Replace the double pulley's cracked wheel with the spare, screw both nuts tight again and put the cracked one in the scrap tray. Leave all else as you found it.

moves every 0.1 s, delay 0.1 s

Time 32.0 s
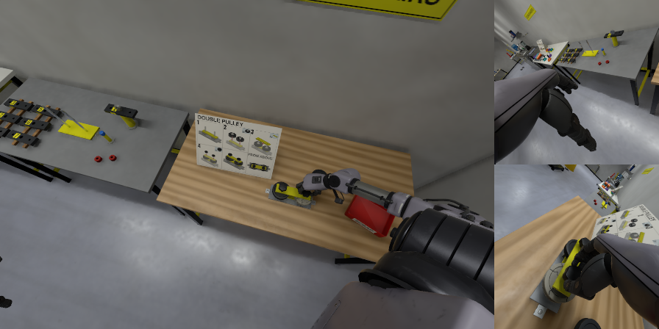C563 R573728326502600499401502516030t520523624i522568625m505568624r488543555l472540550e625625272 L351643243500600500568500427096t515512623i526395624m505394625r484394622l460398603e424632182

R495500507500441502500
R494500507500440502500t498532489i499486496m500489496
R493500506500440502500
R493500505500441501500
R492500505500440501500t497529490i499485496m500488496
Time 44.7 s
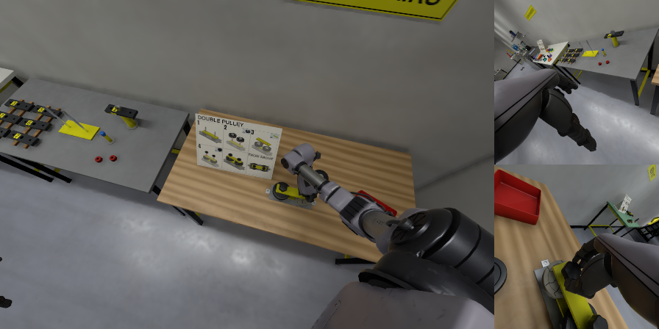C563 R572727327500600500534500406037t520525623i523578626m505576625r488543556l472540551e584646282 L351643243500600500568500427096t515512623i526395624m505394625r484394622l460398603e424632181

R501500500500548500500t497493501i500503500m500503500r500499505l501498506
R501499500500558500500r500499505l500499505
R501499499499560501500t498499500i500499500m500498500r500499505
R500499499499561502500i500497500m500498500r500498504l500500502
R501499500500561501500i500497500
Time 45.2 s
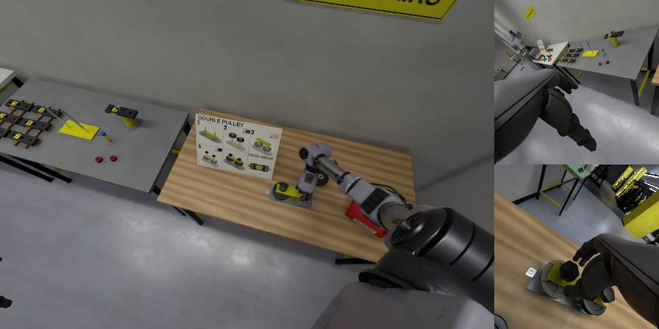C563 R572728327501600501456501410052t516515625i524582625m505581625r489541563l473538558e600639285 L351643243500600500568500427096t515512623i526395624m505394625r484394622l460398603e424632181

R501500499500562501500
R501500499500560502500
R500500499500557502500
R500500499501551501500
R500500499501546501500
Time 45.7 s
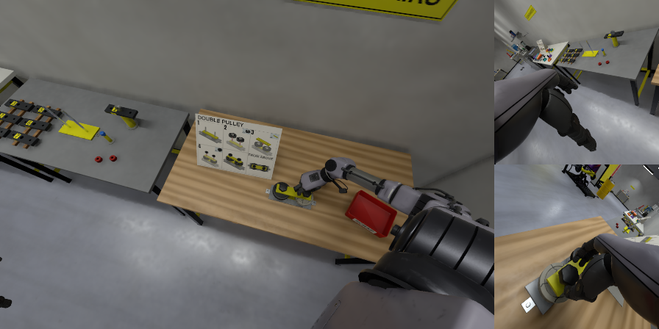C563 R572728328501600499400501495050t515515624i523579625m505580625r489540566l473538559e622627276 L351643243500600500568500427096t515512623i526395624m505394625r484394622l460398603e424632181

R500500498501540501500
R499500499501536501500
R499500499501535501500
R499500499501534500500t501501501
R499500499501533500500
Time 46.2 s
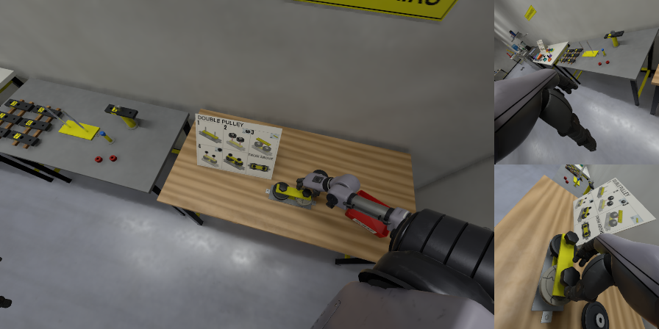C563 R572727328500600499422501563051t514514624i523579625m505580625r489540566l473538559e624629259 L351643243500600500568500427096t515512623i526395624m505394625r484394622l460398603e424632181

R497500499501534500500
R498500500501536500500
R499501500501541500500
R500501500501546500500t500502499
R500501500501552499500t500501499
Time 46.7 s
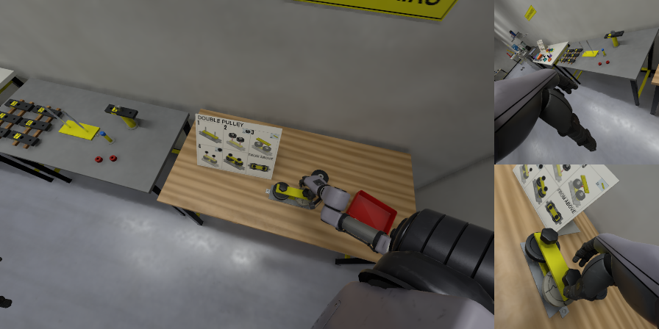C563 R572727327500600499476501597051t515514625i523579625m505580625r489540566l473538559e615637245 L351643243500600500568500427096t515512623i526395624m505394625r484394622l460398603e424632181

R499500501501558499500
R499500500501561499500t500499500
R500499500500562499500
R500500500500561499500
R499500500499561499500
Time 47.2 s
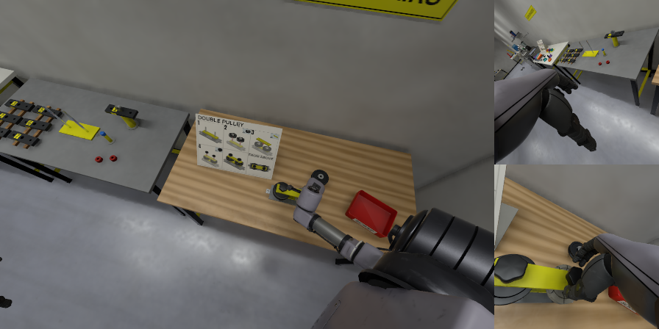C563 R572727327499600500570501572050t515515624i523579625m505580625r489540566l473538559e595648244 L351643243500600500568500427096t515512623i526395624m505394625r484394622l460398603e424632181

R499500500499560499500
R500499500499560499500
R500499500499541498500
R500499499498517498500
Rm500498500
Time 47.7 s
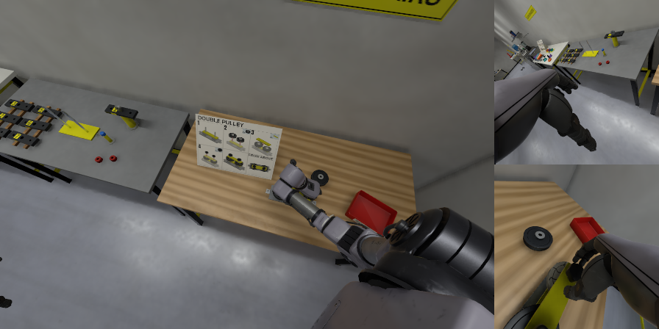C563 R572727328500600501598501480051t515514624i523579625m505581625r489540566l473538559e580652262 L351643243500600500568500427096t515512623i526395624m505394625r484394622l460398603e424632181

R500500500499501500500m500498500
hold
R500499500500500500500
hold
R500500500
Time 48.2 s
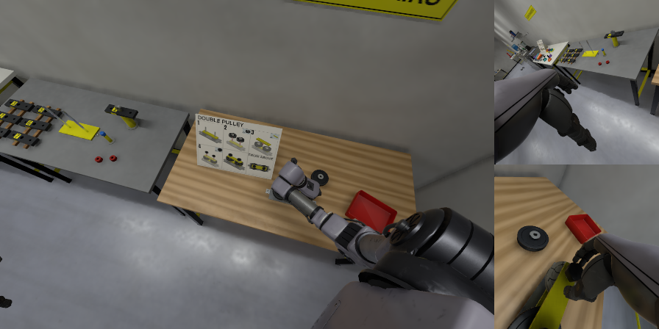C563 R572727327500600500597500477050t515514624i523579625m505580626r489540566l473538559e579652264 L351643243500600500568500427096t515512623i526395624m505394625r484394622l460398603e424632181

Rt500501500i500499500
Rt500504500i500496500
Rt500508500i499492500
R500500500500499500500t500510500i500499500
R499500500500498500500t500501500i500499500m500498500
R499500500500494500500t501510497i499493498m500492498r500501499l500500499
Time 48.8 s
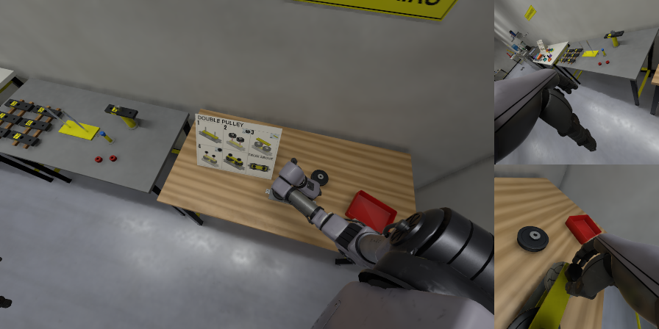C563 R572727327500600500598500478041t515523624i523577626m505579625r489540566l473538559e579652263 L351643243500600500568500427096t515512623i526395624m505394625r484394622l460398603e424632181

R499500500500488500500t502525492i499484497m500485496r500500497l500500497
R499500500500472500500t504537484i498477494m500478492r500500497
R498500501500455501500t503533486m500481493r500500497l500500498
R499499501501445501500t504535485i498477494m500476492r500500497l500500498
R500499501501442500500r500500497l500500498
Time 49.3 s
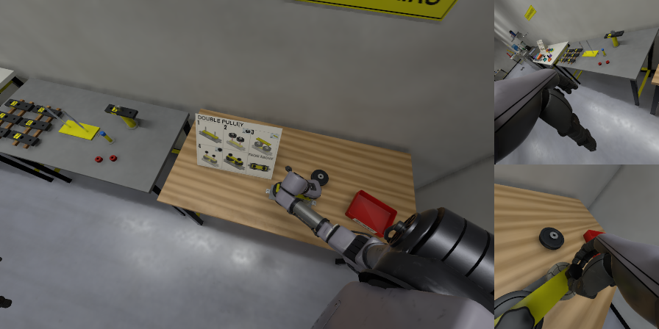C563 R572727327500600499596500526030t514529623i523573625m505576624r489540562l473538556e583652255 L351643243500600500568500427096t515512623i526395624m505394625r484394622l460398603e424632181

R500499502501440500500t507536483r500500497l500500498
R500499502501441500500i498481495m500479493r500501497l500501498
R500499503501442501500t508539482l500501498
R499499504501442501500
R499499504501445501500t508539482i499484495m500482493r500501499l500501498
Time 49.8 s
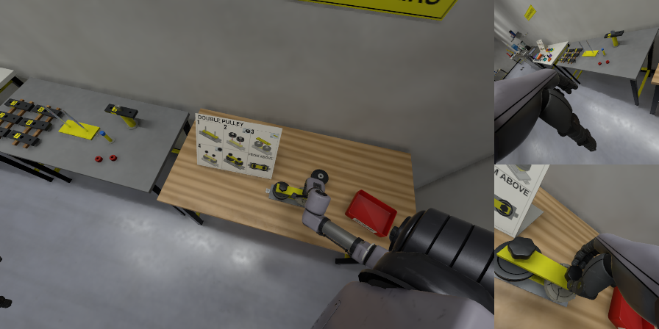C563 R572727326501600499524501597030t514525624i522569625m505572625r488541557l473539553e603644242 L351643243500600500568500427096t515512623i526395624m505394625r484394622l460398603e424632182

R499499505501451501500t507538483i499486496m500484494
R499498506501456501500t506537485i499487496m500486495r500501499l500501499
R498498506501459502500t504537485r500501499
R498498507501463502500m500487495l500501500
R497498507501466501500t502537485
